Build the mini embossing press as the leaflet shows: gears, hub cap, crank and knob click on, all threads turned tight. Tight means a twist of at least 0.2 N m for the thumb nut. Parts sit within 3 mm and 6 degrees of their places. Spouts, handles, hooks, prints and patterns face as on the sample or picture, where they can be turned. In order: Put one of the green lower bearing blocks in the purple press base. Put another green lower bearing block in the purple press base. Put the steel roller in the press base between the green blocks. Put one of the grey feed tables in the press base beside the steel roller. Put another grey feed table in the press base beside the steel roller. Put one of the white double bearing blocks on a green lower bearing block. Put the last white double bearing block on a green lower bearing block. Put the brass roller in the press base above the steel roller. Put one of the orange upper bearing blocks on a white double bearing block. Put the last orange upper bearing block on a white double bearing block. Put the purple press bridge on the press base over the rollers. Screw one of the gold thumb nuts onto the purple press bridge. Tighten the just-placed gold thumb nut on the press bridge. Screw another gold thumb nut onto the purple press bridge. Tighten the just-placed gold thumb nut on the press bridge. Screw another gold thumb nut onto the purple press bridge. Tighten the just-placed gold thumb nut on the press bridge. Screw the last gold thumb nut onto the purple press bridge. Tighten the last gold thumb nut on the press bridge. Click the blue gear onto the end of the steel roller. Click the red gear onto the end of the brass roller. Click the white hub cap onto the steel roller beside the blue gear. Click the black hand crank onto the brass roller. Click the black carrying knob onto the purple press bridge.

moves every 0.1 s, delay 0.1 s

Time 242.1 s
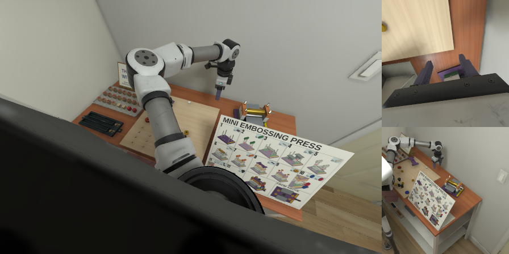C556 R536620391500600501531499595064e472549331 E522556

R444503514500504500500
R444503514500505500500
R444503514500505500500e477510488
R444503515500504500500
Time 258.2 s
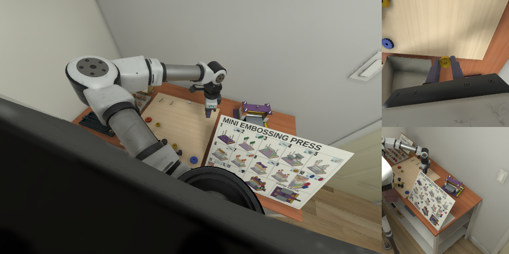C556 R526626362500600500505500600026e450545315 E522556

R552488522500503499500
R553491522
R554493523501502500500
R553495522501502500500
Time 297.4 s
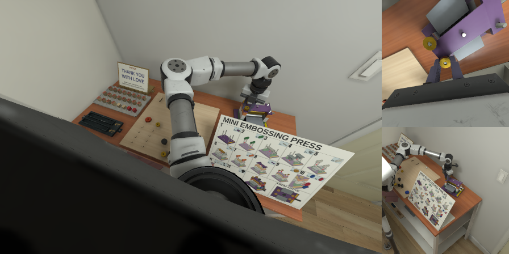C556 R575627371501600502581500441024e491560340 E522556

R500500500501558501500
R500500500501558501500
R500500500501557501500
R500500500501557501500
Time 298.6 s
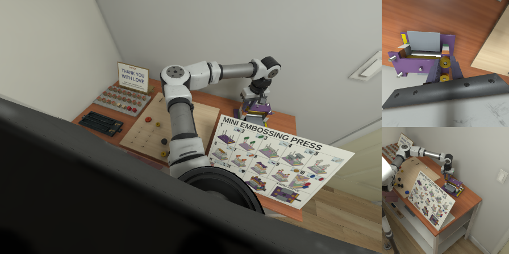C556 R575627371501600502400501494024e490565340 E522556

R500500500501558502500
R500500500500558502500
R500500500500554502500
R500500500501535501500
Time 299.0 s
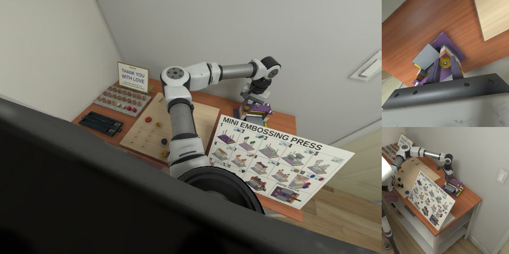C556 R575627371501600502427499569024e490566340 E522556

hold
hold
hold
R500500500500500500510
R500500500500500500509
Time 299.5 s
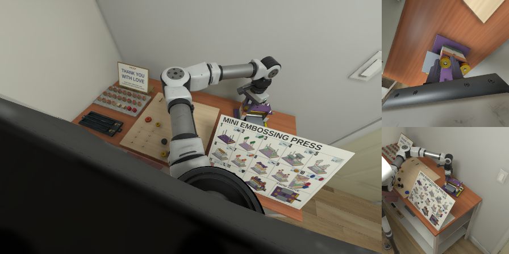C556 R575627371501600502452499587024e490566340 E522556

hold
hold
R500500500500489500500
R500500500500468500500e500501500
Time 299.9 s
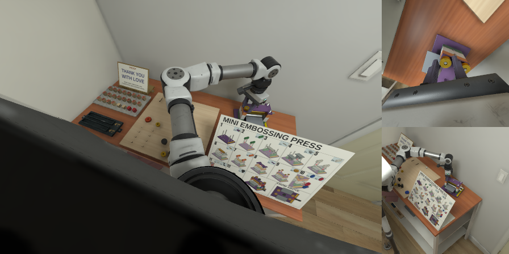C556 R575627371501600502452499588033e490566340 E522556

R500500500500451500500
R500500500500445499500
R500500500500445499500
R500500500500445499500
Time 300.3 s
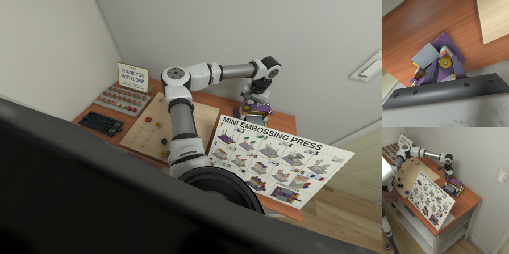C556 R575627371501600502411500546033e490565340 E522556

R500500500500445500500
R500500500500445499500
R500500500500445499500
R499500500499444499500e499500500
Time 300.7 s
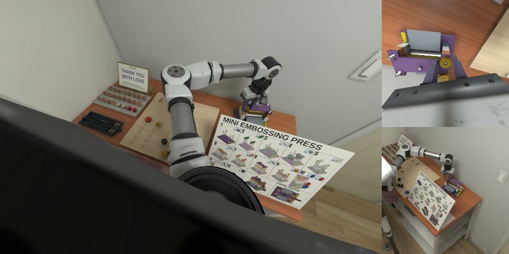C556 R575627371500600502404501471033e490564340 E522556

R500500500499444499500
R500500500500445499500
R500500500500445500500
R500500500500445500500
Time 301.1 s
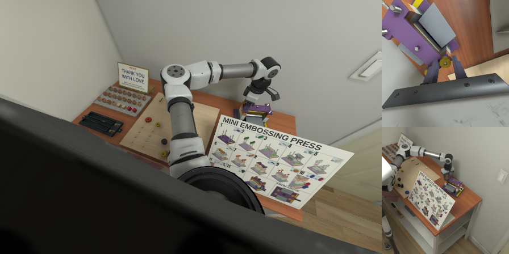C556 R575627371501600502453502411033e490564340 E522556

R500500501500445499500
R500500500500445499500
R500500500500445499500
R500500500500445499500
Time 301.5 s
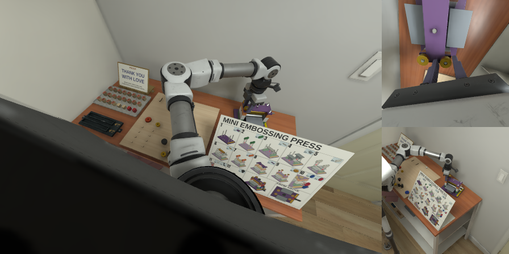C556 R575627371501600502529502404033e491561340 E522556

R500500500500444499500
R500500500500444500500e501499500
R500500500500445500500
R500500500500445499500
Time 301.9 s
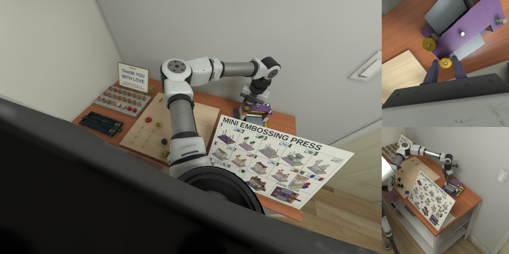C556 R575627371501600502589500454033e491560340 E522556

R500500500500445499500
R500500500500445499500
R500500500500445499500
R500500500500445499500
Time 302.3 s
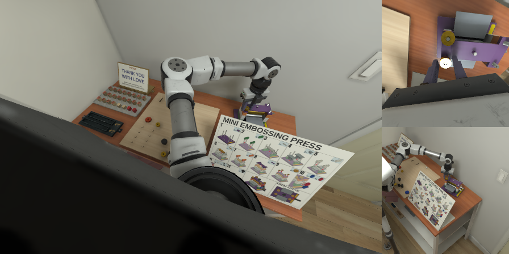C556 R575627371501600502596499529033e491558340 E522556

R500500500499444499500
R500499500499444499500
R500499500500456500500
R500500500500478500500
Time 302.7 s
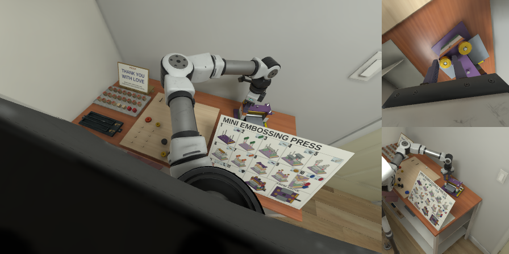C556 R575627371501600502546498589033e491555339 E522556

R500501500500494500500
R500500500
R500500500500500500467
hold
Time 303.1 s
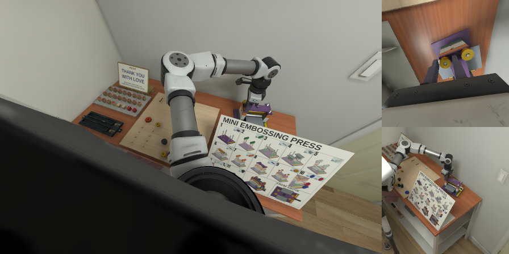C556 R575627371501600502528498596033e492554339 E522556

R500500500
hold
hold
hold
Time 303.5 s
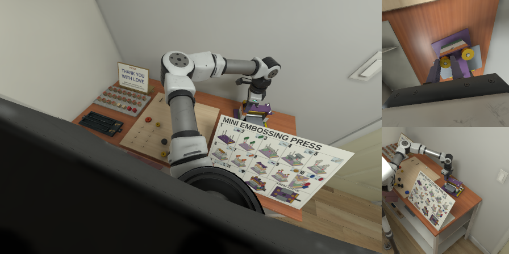C556 R575627371501600502528498596024e492554339 E522556

R500500500500512500500
R500500500500533500500
R500500500500549501500
R500500500500554501500
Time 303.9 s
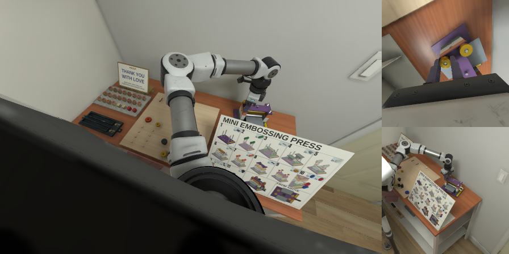C556 R575627371501600502555498584024e492555339 E522556

R500500500500555501500
R500500500500555501500
R500500500501555501500
R500500500501556501500
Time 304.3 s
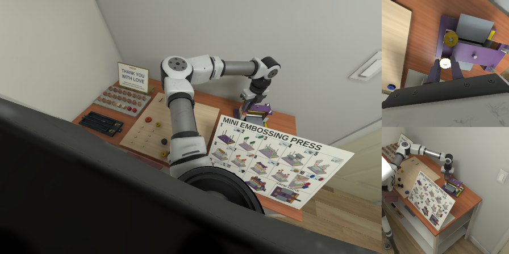C556 R575627371501600501598499521024e491557339 E522556

R500500500501556501500
R500500500500555501500
R500500500500555501500
R500500500501555501500
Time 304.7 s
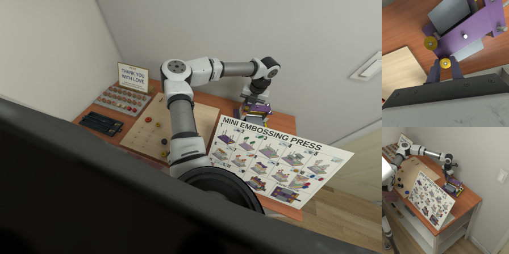C556 R575627371501600501584500446024e491560340 E522556

R500500500501556501500
R499500500501556501500
R499500500501555501500
R499500500501555501500
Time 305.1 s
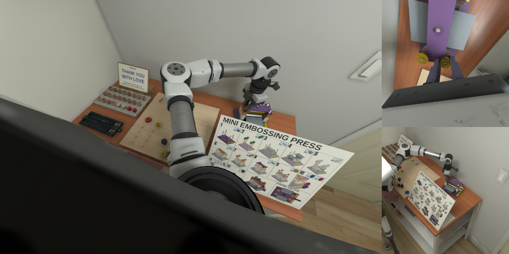C556 R575627371501600501521501402024e490562340 E522556

R500500500501555501500
R500500500502555501500
R500500500502555501500
R499500500501556501500e498506500
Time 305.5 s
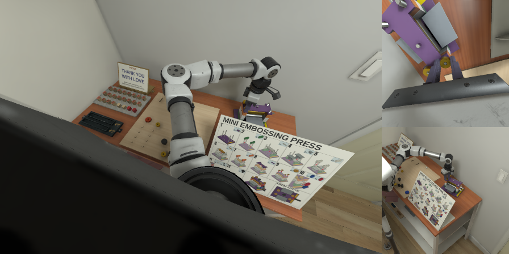C556 R575627371501600501446501416024e490563340 E522556

R500500500501556501500
R500500501501555501500
R500500501501555501500
R500500501501555501500
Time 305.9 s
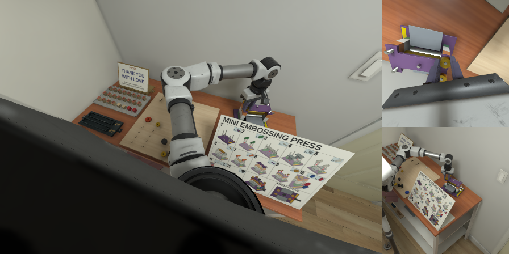C556 R575627371501600501402501479024e490565340 E522556

R500500501501556501500
R500500501501556501500
R500500501501555501500
R500500501501555501500
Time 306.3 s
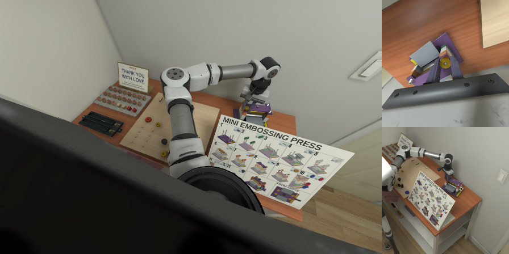C556 R575627371501600501416500555024e490566340 E522556

R500500501501544501500
R500500500501523501500
hold
hold
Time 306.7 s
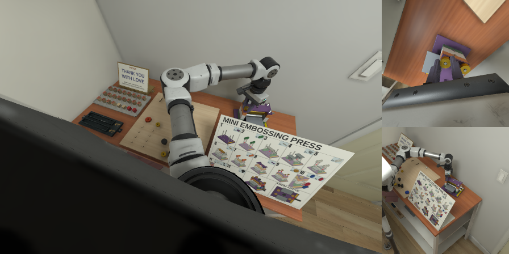C556 R575627371501600501452500588024e490567340 E522556

R501500500501500501510
R500500500501500501509
hold
hold
hold
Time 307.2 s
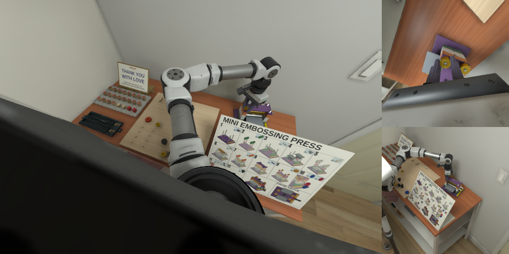C556 R575627371501600501452499588024e490567340 E522556

hold
R500500501500496500500
R500500501500478500500
R500500500500458499500
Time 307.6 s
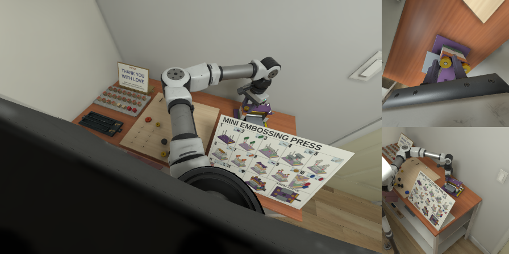C556 R575627371500600502451499587033e490566340 E522556

R500500499500447499500
R500500500500445499500e499502500
R500500500500445500500
R500500500500445500500
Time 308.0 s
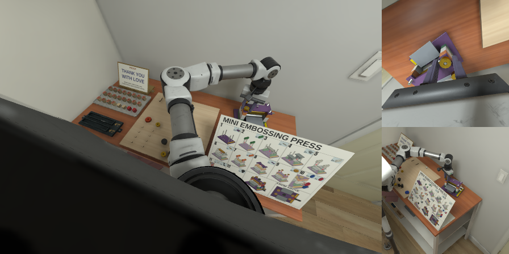C556 R575627371501600502407500538033e490566340 E522556

R500500500500445499500
R500500500500445499500
R500500500500445499500
R500500500500444499500
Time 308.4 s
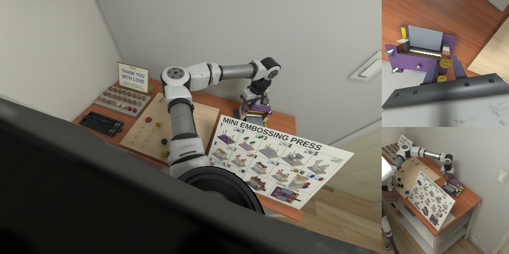C556 R575628371501600502408501461033e490565340 E522556

R500500500500444499500
R500500500499445499500
R500500500499445499500
R500500500500445499500
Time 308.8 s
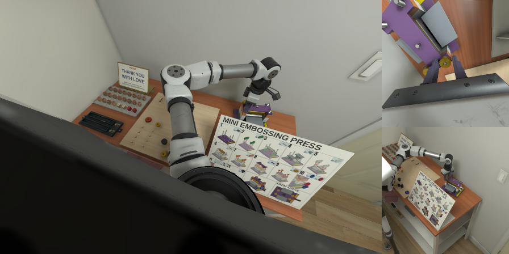C556 R575627371501600502462502407033e490564340 E522556

R500500500500445500500
R500500500500445500500
R500500500500444499500
R500500500500445499500
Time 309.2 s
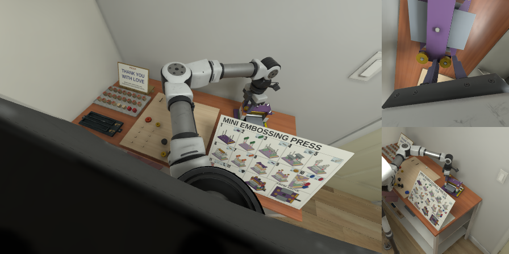C556 R575628371500600502539501408033e491562340 E522556

R500500500500445499500
R500500500500445499500
R500500500500445500500e501499500
R500500500500445500500
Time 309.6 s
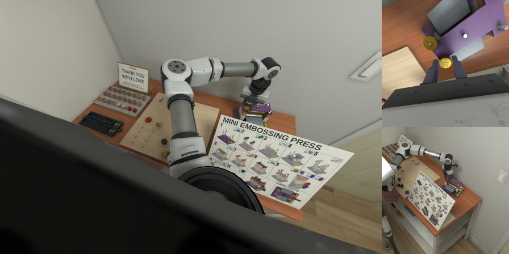C556 R575628371501600502593500462033e491559340 E522556

R500500500500444499500
R500500500500444499500
R500499500500445499500
R500500500500445499500
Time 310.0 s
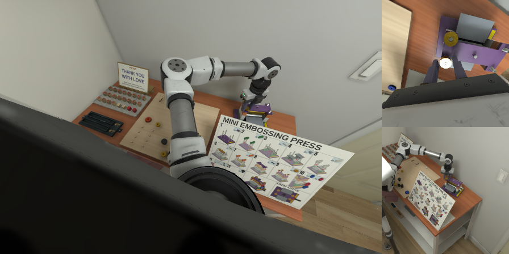C556 R575628371501600502592499539033e491558340 E522556

R500500500500445499500
R500500500499448499500
R500499500499466500500
hold
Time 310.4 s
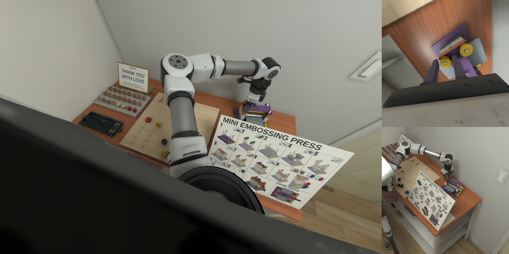C556 R575627371501600502539498592033e491555339 E522556

hold
R500501500500500500467
hold
hold
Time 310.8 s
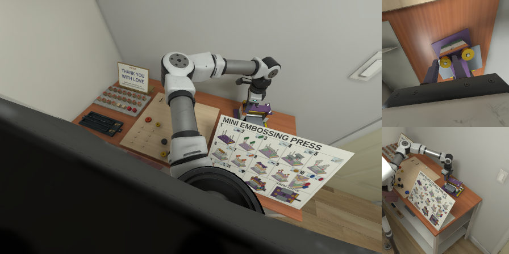C556 R575627371500600502528498596033e492555339 E522556

hold
R500500500500504500500
R501500500500522500500
R501500500500542500500
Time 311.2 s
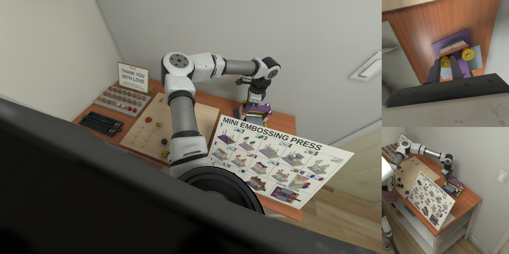C556 R575628371500600501529498596024e492555339 E522556

R500500500501553500500
R500500500501555501500
R500500500501555501500
R500500500500556501500
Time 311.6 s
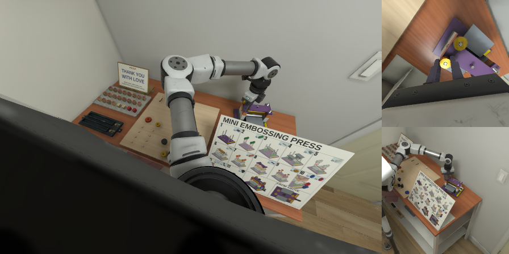C556 R575628371501600502582499557024e491557339 E522556

R500500500500556501500
R500500499500555501500
R500500499500555501500
R500500499501555501500
